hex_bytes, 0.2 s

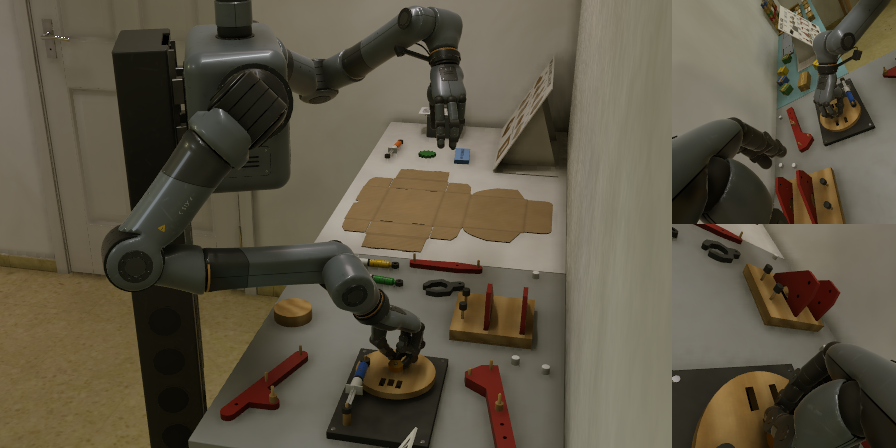R 96 854 1315, 1 100 1, 87 -1 49, 0, tips 29 48 116, 24 55 123, 6 61 124, -14 43 56. L 207 545 1679, 0 100 0, -11 0 99, 96, tips 17 13 122, 29 -106 123, 6 -107 125, -13 -40 67. Base. Camera 907, -1 41 91, 100 1 0

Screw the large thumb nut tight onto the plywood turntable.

8157FA8068028097E7FFF7D67F68317F77D87F48007E47EA800800800800800800800800800000800800800800800800800800800800800800800800800
